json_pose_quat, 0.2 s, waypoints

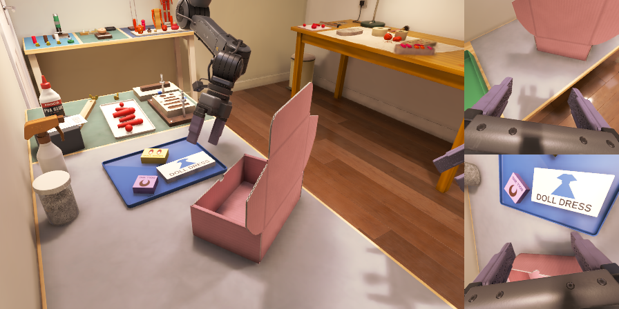R 286 -309 140, 37 -28 -89, -81 37 -45, 94. L 507 221 231, 11 -80 -59, -96 7 -27, 94. Base. Camera 1064 -110 580, -84 -13 -52, -15 99 0
{"right": {"position": [0.286, -0.309, 0.140], "rotation": [0.085, -0.516, 0.822, -0.224], "gripper": 0.094}, "left": {"position": [0.507, 0.221, 0.231], "rotation": [0.237, 0.563, -0.692, 0.386], "gripper": 0.094}, "base": [0.000, 0.000, 0.000]}

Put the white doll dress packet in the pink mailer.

{"right": {"position": [0.263, -0.328, 0.128], "rotation": [0.017, -0.674, 0.697, -0.245]}}
